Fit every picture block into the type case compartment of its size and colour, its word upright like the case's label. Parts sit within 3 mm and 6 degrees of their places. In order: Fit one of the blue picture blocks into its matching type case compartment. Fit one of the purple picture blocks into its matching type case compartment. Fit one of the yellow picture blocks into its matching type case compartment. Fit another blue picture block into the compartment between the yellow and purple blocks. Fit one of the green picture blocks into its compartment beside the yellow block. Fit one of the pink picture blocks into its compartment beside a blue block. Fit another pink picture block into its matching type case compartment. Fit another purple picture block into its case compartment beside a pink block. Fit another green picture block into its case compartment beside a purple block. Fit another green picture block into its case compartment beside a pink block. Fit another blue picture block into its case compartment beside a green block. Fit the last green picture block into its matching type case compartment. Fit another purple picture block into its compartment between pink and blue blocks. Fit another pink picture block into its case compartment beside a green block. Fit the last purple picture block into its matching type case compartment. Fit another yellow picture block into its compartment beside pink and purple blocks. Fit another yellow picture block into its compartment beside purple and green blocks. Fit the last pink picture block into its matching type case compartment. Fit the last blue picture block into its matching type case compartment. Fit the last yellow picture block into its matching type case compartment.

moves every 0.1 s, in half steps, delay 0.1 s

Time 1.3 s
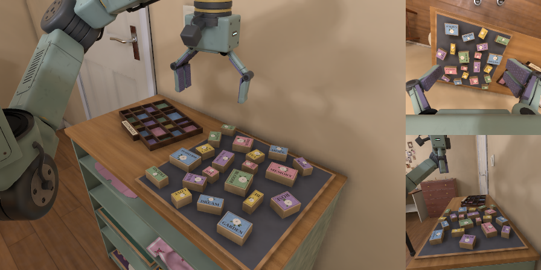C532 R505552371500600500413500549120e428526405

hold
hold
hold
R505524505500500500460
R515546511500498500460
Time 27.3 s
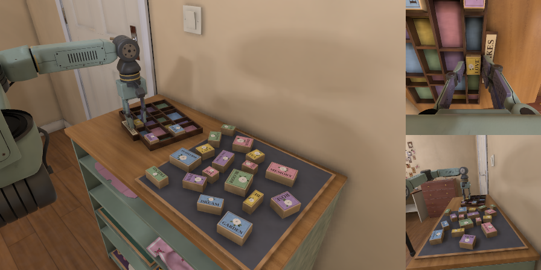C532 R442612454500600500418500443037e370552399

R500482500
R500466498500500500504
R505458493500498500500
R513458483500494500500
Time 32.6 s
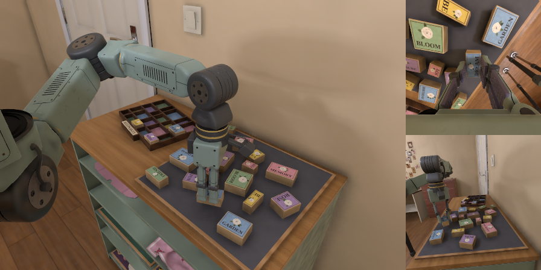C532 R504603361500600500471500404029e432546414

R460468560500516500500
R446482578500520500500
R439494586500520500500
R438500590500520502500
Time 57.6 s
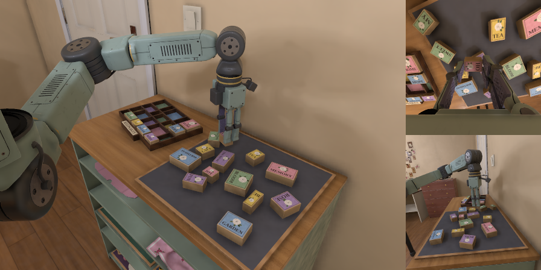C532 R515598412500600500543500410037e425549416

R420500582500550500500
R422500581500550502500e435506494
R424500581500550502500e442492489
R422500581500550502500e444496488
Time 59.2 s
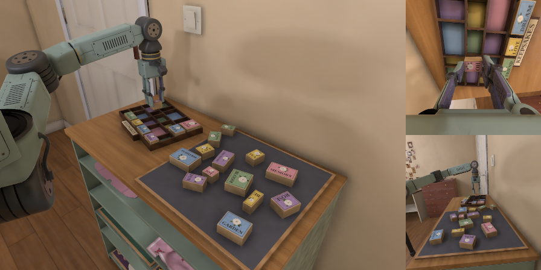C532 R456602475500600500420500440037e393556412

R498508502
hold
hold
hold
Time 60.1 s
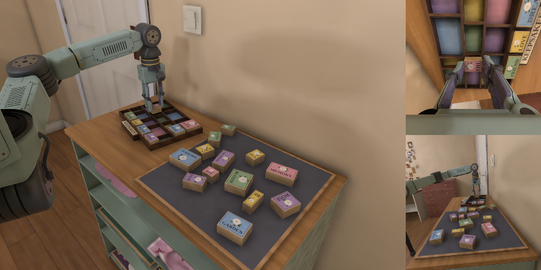C532 R455607476500600500418500443037e392559412

R500518500
R500516500
R500514500500500500510
R500508500500500500508
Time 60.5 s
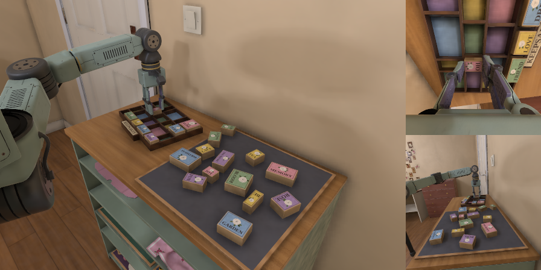C532 R455611476500600500418500443037e391561412

hold
hold
R500498500
R500484500
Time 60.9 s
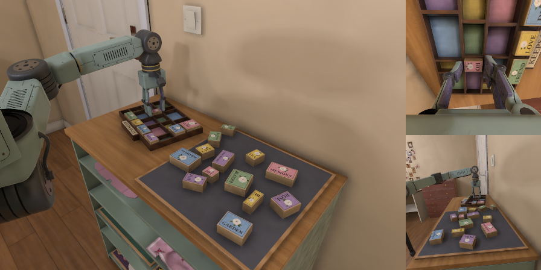C532 R455612476500600500418500443045e391561412

R502466500500502500503
R505456493500504500500
R513456485500510500500
R529464465500520500500
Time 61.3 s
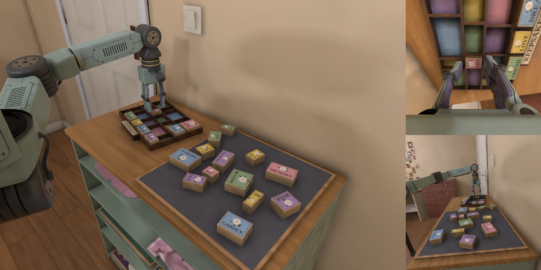C532 R455606475500600500417500444048e392558412

R547472444498528500500
R558484429498532500500
R563494424500532500500
R566500419500532500500
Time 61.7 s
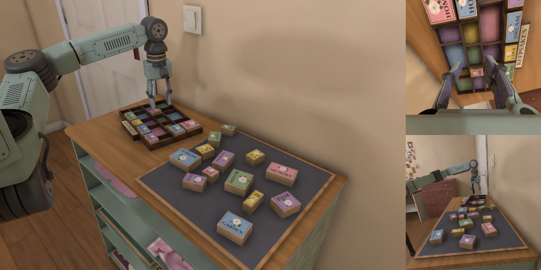C532 R464600465500600500408500460048e392555412

R568500419498534500500
R569500417498534500500
R566500419500532500500
R569500417500534498500
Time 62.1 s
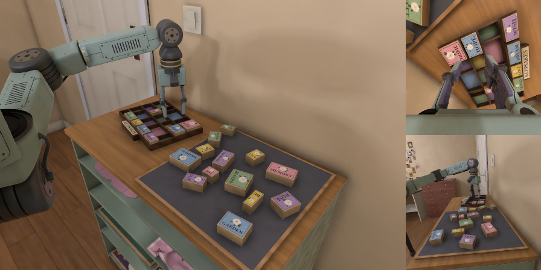C532 R479600446500600501401500486048e397555413

R568500419498534498500
R566500419498532500500
R566500419498532500500
R567500417500534500500
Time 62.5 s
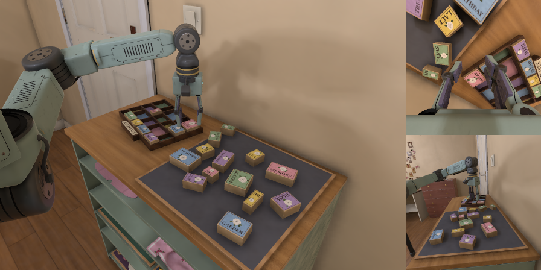C532 R491600431500600500400500506048e403554415

R566500419500534500500
R566506421498532498500
R565512424498532498500
R556516432500532500500
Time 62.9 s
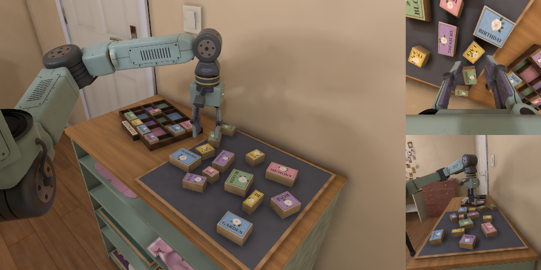C532 R507601412500600500406500533048e419554417

R546518442500528500500
R530516462500520498500
R516516480500512498500
R505510493
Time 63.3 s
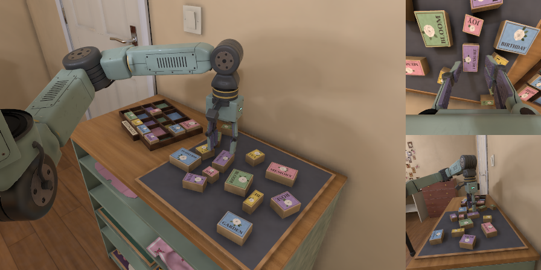C532 R515604402500600500412500548048e426555417

R502508498498502500500
hold
R500500502500500500500
hold
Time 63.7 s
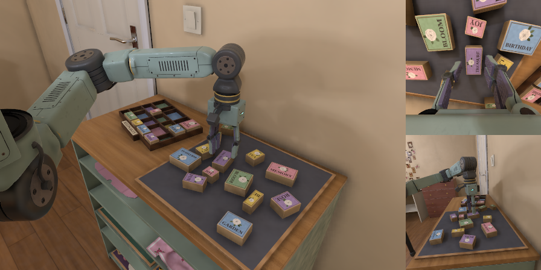C532 R515606401500600500414500551048e427556417

hold
hold
R500512500
R500524498
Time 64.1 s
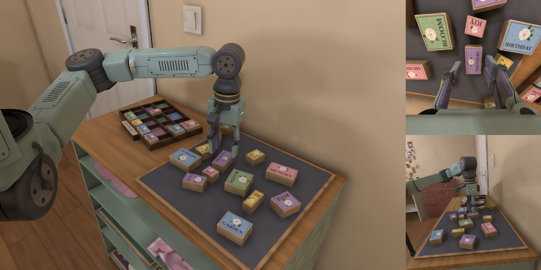C532 R515606401500600500414500551048e427556417

R500526500
R500520500
R498514500
R498510500
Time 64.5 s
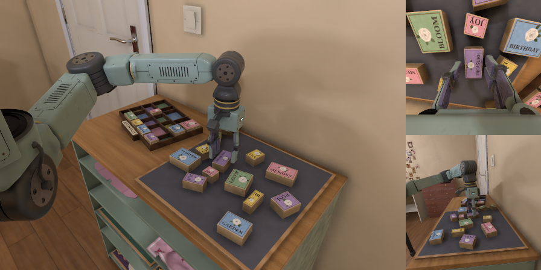C532 R515610401500600500414500551048e427558418

R500504500
hold
R500500500500500500479
R500500500
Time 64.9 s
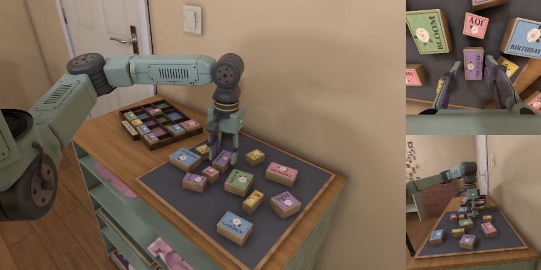C532 R515611401500600500414500550048e427559418

hold
hold
hold
hold
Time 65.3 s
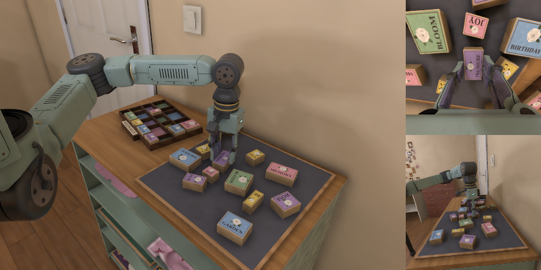C532 R515611401500600500414500550037e427559418

R500496500
R500480500
R498462502
R495450507500496500500
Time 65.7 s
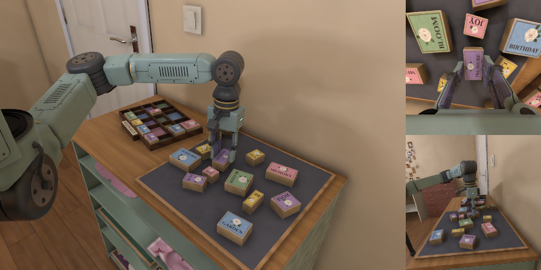C532 R515609401500600500414500550037e427558418

R487450515500490500500
R471456535500482500500
R453468556500476500500
R443482572500472500500
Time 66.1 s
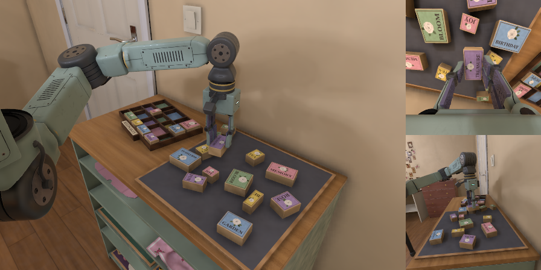C532 R511599406500600500409500542037e424553417

R436494580500470500500
R431500585500470502500
R432500587500470502500
R433500585500470500500
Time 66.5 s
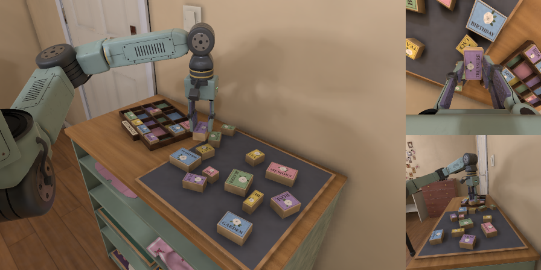C532 R498598423500600500403500523037e411553416

R431500585500470500500
R433500583500470500500
R433500583500470502500
R433502583502470502500
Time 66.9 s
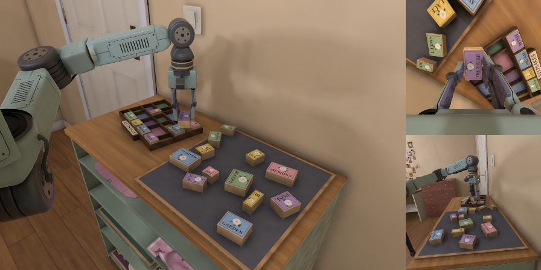C532 R484598441500600499400500501037e400554414

R433500583502470502500
R433500585502470500500
R433500585500470500500
R433500583500470500500
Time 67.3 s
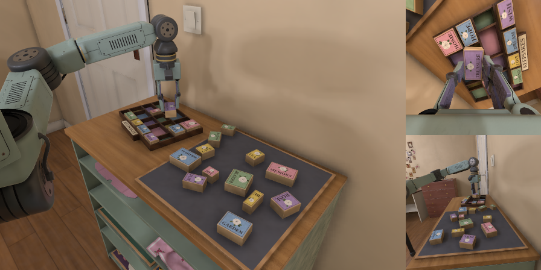C532 R470598458500600499402500479037e395554412

R431500583502470502500
R433506583502470502500
R435512583502470502500
R443518572502472500500
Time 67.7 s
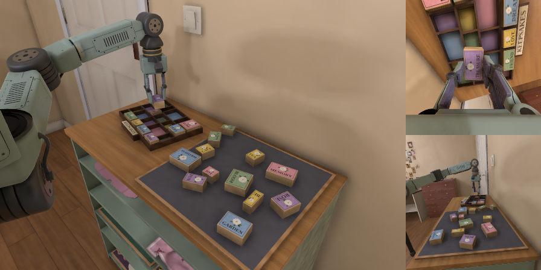C532 R456599476500600499409500458037e394555412

R456520557502474500500
R472520537502482502500
R486518520502490502500
R495512507
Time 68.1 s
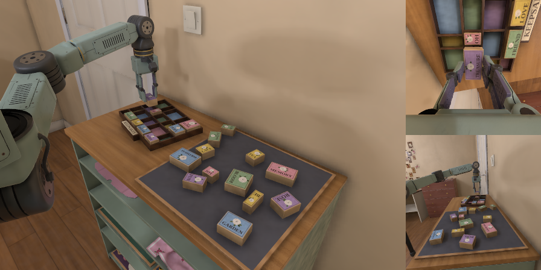C532 R447603487500600500417500445037e397556413

R498506502500498500500
hold
hold
hold
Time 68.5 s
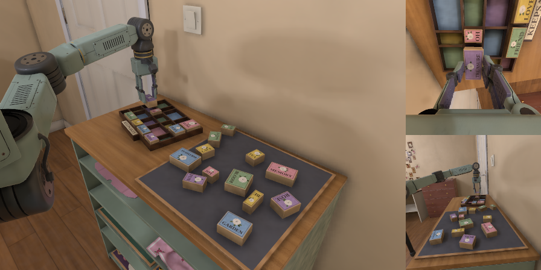C532 R447604487500600500418500443037e397557414

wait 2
R502510500
R502520500
R500526500
R500520500
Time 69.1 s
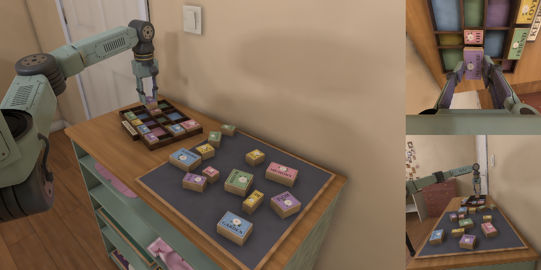C532 R447607487500600500418500443037e396559414

R500518500
R500518500
R500516500
R500514500500500500510
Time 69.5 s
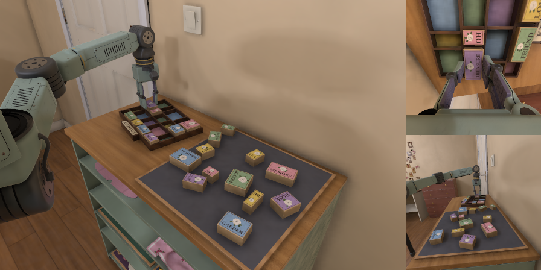C532 R447610487500600500418500443037e396560414

R500508500500500500508
hold
hold
R500496500
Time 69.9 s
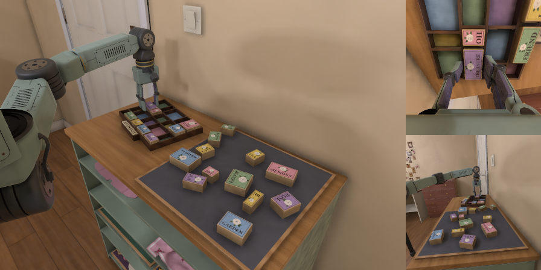C532 R447612487500600500418500443045e395561414

R500482500
R502466498500500500530
R506456492500498500500
R513458483500496500500
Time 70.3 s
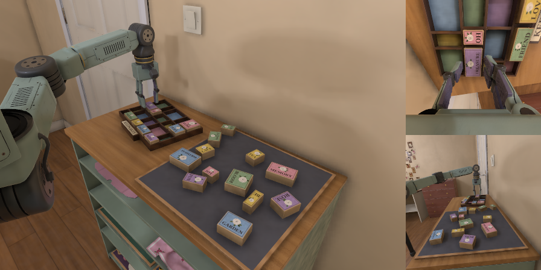C532 R447607487500600500418500443048e396559414

R530466458500494500500
R547474434500490500500
R561484416500488498500e480496492
R567494407498488498500e485504495
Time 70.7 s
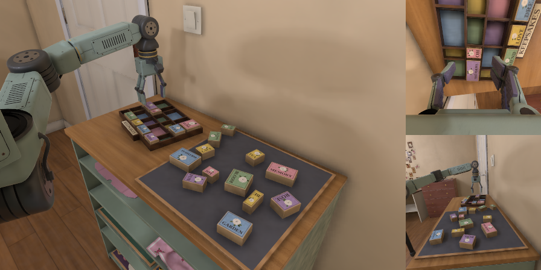C532 R454601477500600501421500439075e394555412

R571500404498488498500e491500496
R569502404498488498500e498498498
R569502404498486498500
R569500404498488498500
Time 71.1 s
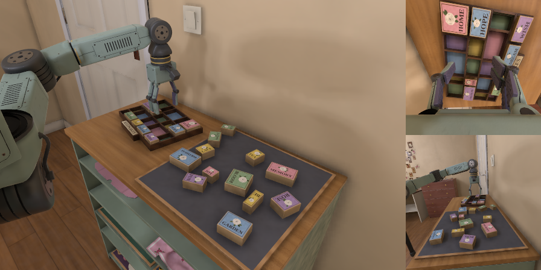C532 R468600457501600500427501432075e391555411

R570500402498488498500
R572500402498488498500
R571500406498488498500
R571500404498488498500
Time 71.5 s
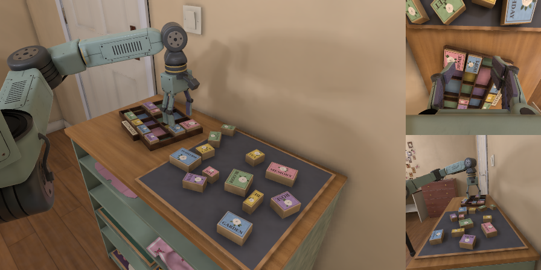C532 R483600437501600500433501426075e395553412

R570502402498488498500
R570502402498488498500
R570500402498488498500
R571500404498488498500
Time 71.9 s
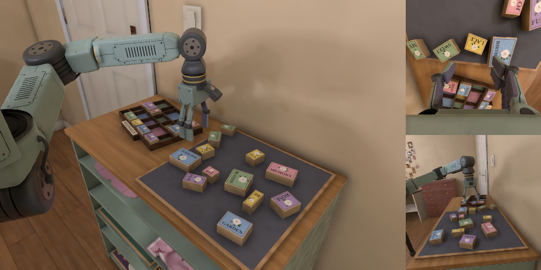C532 R497600417502600499440501420075e405550414

R569500404498488498500
R571502404498488498500
R571506404500488498500
R567510407500488498500
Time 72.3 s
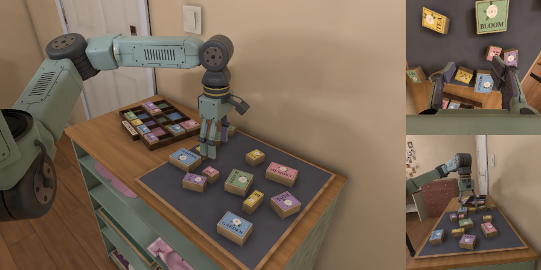C532 R511601397502600499447500415075e419547415

R558514419498488498500
R548518432498490498500
R533518458498492498500
R517514478
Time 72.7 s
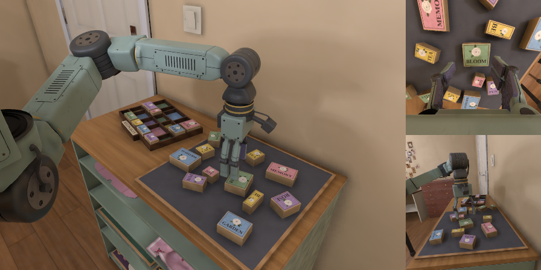C532 R523604381503600499454500411075e435545413

R506510492500498500500
R502508498
hold
hold
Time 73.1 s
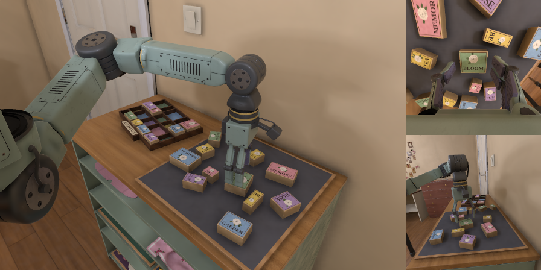C532 R524606379503600499456500410075e438545413

hold
R500510500
R500522500
R500526500
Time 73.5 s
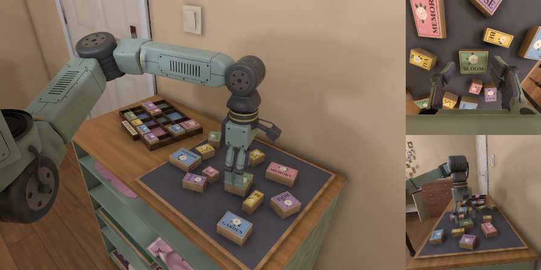C532 R524607379503600499456500410075e438546413

R500522500
R500516500
R500510500
hold
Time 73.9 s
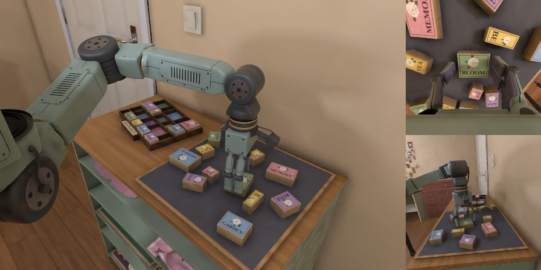C532 R524612379503600499455500410075e438548414

hold
R500500500500500500478
hold
hold
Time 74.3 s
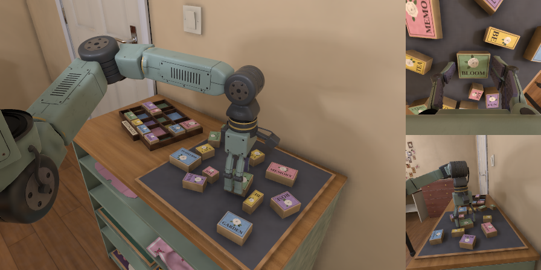C532 R524612379503600499455500410073e438548414

hold
hold
hold
R500496500
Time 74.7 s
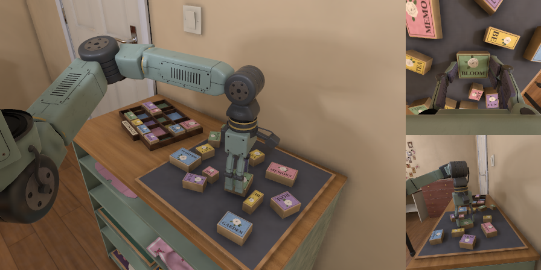C532 R524612379503600499455500410063e438548414

R500480500
R498462502
R495450507500498500500
R489450517500492500500
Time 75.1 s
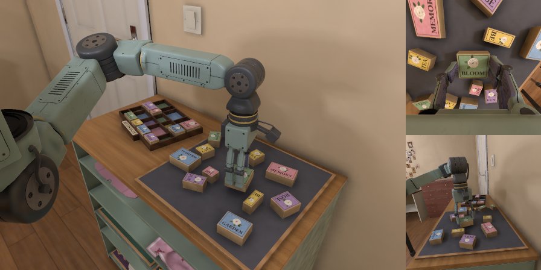C532 R524606379503600499456500410063e438546413

R476458540500486500500
R463468564500480500500
R453482582500478500500
R447494592500476502500
